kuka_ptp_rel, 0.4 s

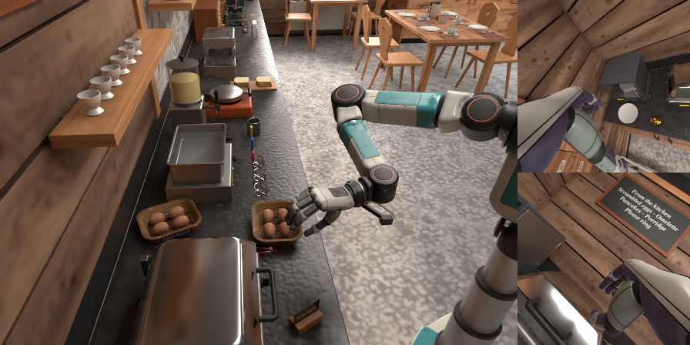R joints 44 82 -63 133 -9 -81 95, 488 -399 1221, 58 -37 -73, 65 -33 69, 40, tips 15 20 121, 21 75 123, 4 75 123, -12 75 120, -27 75 107. L joints 130 12 -81 66 -92 100 -126, 521 -8 1596, 0 0 -100, -100 0 0, 93, tips 15 10 122, 21 -103 119, 4 -105 123, -13 -106 119, -28 -101 98. Torso joints 597. Camera 1013 -53 1819, -60 -55 -58, -67 74 -1

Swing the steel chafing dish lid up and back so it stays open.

R: PTP_REL {A1 -4.19, A2 -14.04, A3 -6.80, A4 -15.27, A5 -21.19, A6 -7.08, A7 9.66}
L: PTP_REL {A1 0.08, A2 -0.09, A3 0.02, A4 -0.19, A5 0.02, A6 0.06, A7 -0.09}
SET_torso({t1 -0.8})
